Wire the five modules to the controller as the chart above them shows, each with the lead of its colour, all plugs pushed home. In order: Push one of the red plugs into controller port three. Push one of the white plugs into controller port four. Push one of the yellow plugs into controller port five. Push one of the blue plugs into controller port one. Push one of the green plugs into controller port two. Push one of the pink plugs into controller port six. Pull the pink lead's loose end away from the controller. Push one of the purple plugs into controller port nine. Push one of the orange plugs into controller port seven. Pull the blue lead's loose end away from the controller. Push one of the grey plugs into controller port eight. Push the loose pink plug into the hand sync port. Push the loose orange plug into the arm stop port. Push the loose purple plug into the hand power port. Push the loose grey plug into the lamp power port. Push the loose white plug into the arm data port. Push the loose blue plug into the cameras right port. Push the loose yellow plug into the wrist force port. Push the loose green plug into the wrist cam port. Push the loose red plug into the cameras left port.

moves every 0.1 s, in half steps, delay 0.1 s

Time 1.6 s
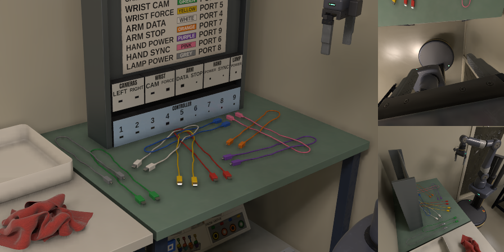C524 R593596594500600500562500579110e621547516

hold
B504498496
R500500500 B514491487
B526483476
B537475466
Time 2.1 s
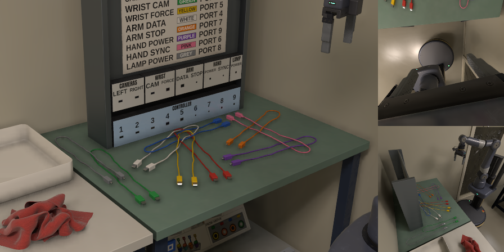C524 R594596599499600500564500577110e621547518

B544471459
B546469457
B545470457
B540473462
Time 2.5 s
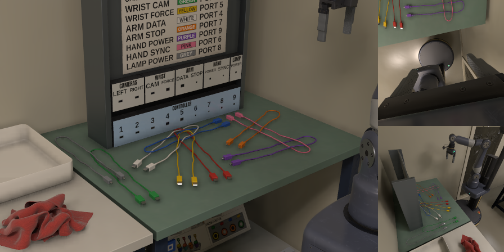C524 R600596626500600500573500569110e616547540

B530480471
B519488482
hold
hold
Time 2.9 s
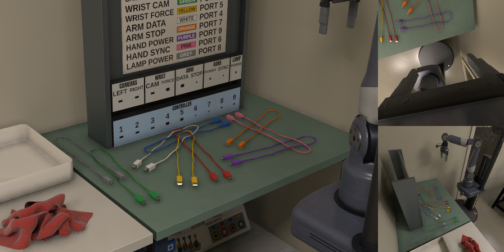C524 R605596642499600499578501563110e615547558

hold
hold
hold
hold
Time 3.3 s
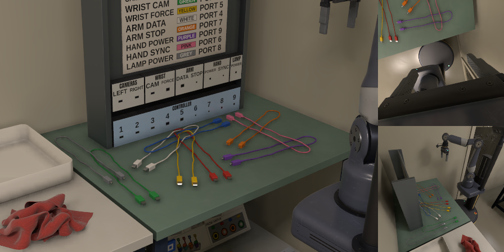C524 R605596641500600500578500563110e615547558

hold
R500508500e500508500
R500524500e500524500
R500538500e500538500
R500542500e500544500
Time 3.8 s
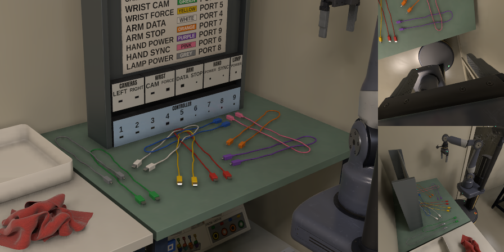C524 R604600641500600500578500563110e614549558

R500540500e500544500
R502528501e500532500
hold
hold
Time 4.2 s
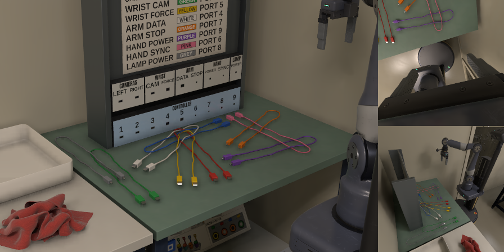C524 R605607641500600500578500563110e614558558

R501500498
hold
R500500500
R499510508502500501460
R498540531510500508460
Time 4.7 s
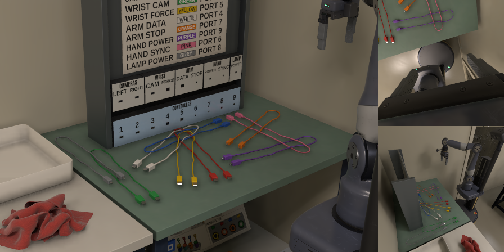C524 R605607641499600500578500563110e615558558

R496568549516500514460
R497580558518500515460
R499582557518500515460
R505584553520500515460
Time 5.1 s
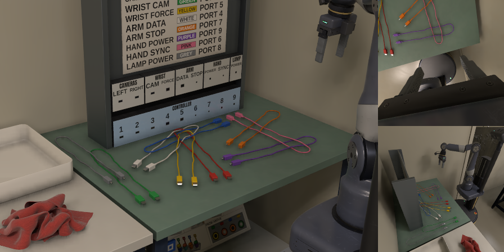C524 R604622651490599511578501563079e614558560

R512586544522500516460
R520586534520500515465
R525588526521500514500
R530588523521500514500
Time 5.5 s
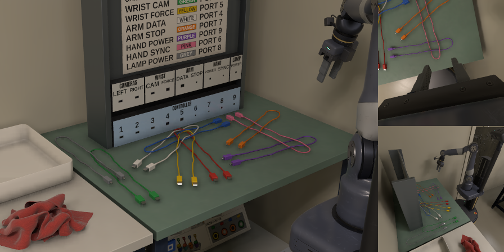C524 R606640660479595525577501563043e615558565

R528576516517500512500
R518542508510502508500
hold
hold
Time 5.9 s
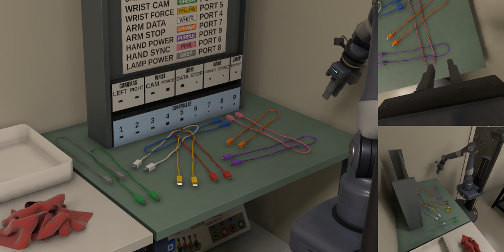C524 R611653663472590534578500563030e617559571

R500500500
R489502496500492500503
R456510480500466500500
R426516464502444501495
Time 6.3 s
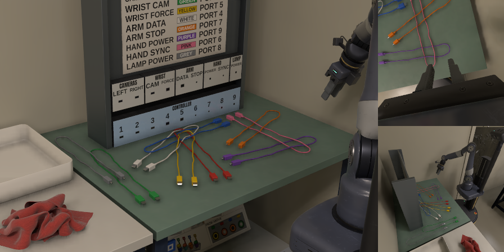C524 R609654662471590533574500567033e617559571

R415518458501436503500
R414520455499434502500
R415520458499434502500
R416520456499434502500
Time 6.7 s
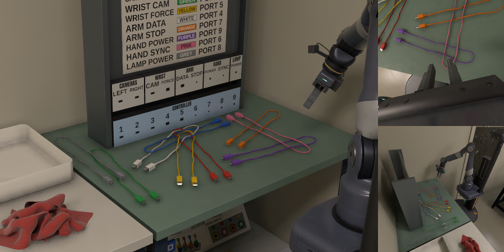C524 R591658653458589516535500594028e615559573

R420518457499436502500
R420518457499436502500
R420520457499434504500
R420522455499434504500
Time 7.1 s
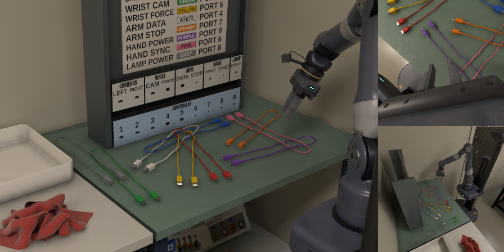C524 R573662644455589494486500599028e611561579

R424522457499436502500
R424522457499436502500
R426524457499436504500
R425524459497436503500
